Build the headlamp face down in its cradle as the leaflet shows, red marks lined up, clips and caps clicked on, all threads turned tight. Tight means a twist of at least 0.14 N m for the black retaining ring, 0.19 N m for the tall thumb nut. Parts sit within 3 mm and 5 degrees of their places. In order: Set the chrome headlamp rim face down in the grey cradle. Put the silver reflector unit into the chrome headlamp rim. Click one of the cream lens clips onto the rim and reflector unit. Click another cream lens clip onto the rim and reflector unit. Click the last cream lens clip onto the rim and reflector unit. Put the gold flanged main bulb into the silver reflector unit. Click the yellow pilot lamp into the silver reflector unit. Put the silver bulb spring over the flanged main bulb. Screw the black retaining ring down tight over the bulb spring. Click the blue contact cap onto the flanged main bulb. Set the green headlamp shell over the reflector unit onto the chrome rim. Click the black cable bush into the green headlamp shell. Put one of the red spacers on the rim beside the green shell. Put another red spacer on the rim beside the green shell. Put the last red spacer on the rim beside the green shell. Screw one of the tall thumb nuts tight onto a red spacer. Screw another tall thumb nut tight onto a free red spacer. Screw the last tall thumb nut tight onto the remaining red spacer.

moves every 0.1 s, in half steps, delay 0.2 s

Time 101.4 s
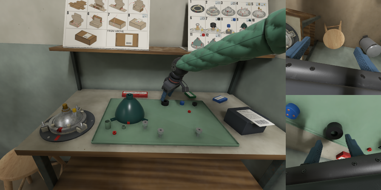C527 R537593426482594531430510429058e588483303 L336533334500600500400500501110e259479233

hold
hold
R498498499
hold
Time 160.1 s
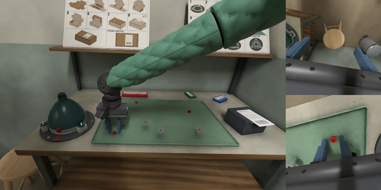C527 R474602360500600500400500500028e571478317 L336533333500600500400500501110e259479233

R501496496499500502472
hold
R503498499500500500500
hold
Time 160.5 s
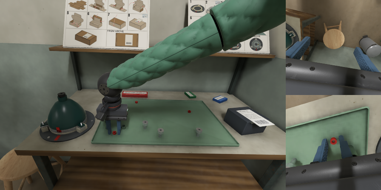C527 R474602360500600500400500500020e571478317 L336533333500600500400500501110e259479233

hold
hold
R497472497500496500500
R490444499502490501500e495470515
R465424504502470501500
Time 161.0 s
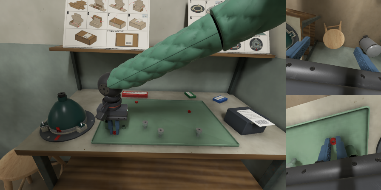C527 R474602360500600500400500500014e571478317 L336533333500600500400500501110e259479233

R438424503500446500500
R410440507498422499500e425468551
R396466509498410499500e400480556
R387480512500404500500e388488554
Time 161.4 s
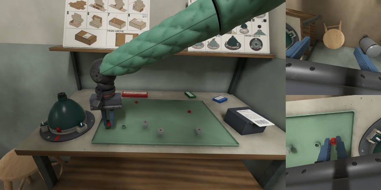C527 R466589361500600501403500478015e569470321 L336533333500600500400500501110e259479233

R396488509502410501500e395492544
R427506506502434501500
R464524501500464500500
R490520497499486502500
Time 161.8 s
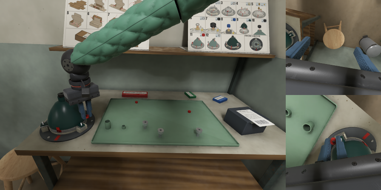C527 R444584363500600500437500423014e549465331 L336533334500600500400500501110e259479233

hold
R503498499502500501500
R499498497
hold
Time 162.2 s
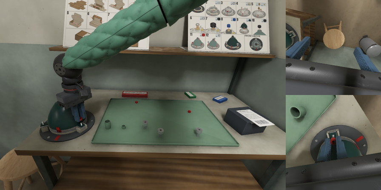C527 R439588363500600500450500413014e544467332 L336533333500600500400500501110e259479233

hold
R503496499
hold
R504496499
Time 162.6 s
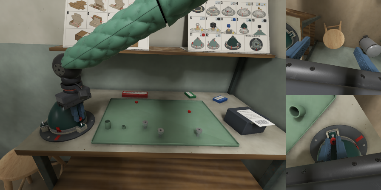C527 R439588363500600500450500413014e543468333 L336533333500600500400500501110e259479233

hold
R503496499
hold
hold
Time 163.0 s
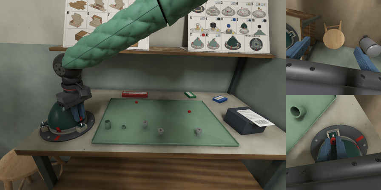C527 R439588363500600500450500413014e544467333 L336533333500600500400500501110e259479233

R501510498
R501520498
R501526496
R503522499500500500500
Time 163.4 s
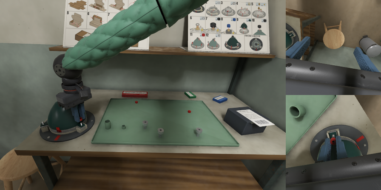C527 R439590363500600500450500413014e543468333 L336533333500600500400500501110e259479233

R503522499
R503518499e480514502
R503510499e482510503
R503500499
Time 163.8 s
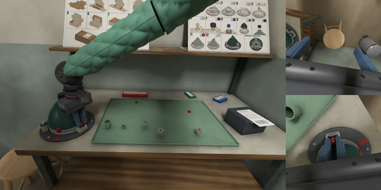C527 R439595363500600500450500413014e542472332 L336533333500600500400500501110e259479233

hold
hold
R503500497500500500510
R503500497500500500509
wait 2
